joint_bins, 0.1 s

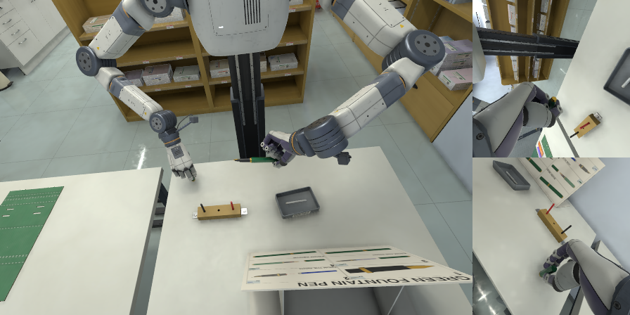R joints -7 61 -48 118 2 -35 50, 329 -239 46, 0 0 -100, 91 41 0, 7, tips 15 33 124, 24 55 126, 6 56 126, -10 40 66, -21 39 59. L joints 59 36 -78 92 -69 78 31, 439 43 209, 13 -65 -75, 99 1 16, 0, tips 36 -57 108, 20 -41 63, 5 -40 64, -10 -37 59, -22 -37 55. Torso joints 907. Base. Camera 863 4 755, -64 -7 -76, 2 99 -11

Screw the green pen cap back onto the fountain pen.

118 136 135 133 111 144 130 0 128 128 128 128 128 128 128 128 128 128 128 128 128 128 128 128 128 128 128 128 128 128 0 128 128 128 128 128 128 128 128 128 128 128 128 128 128 128 128 128 128 128
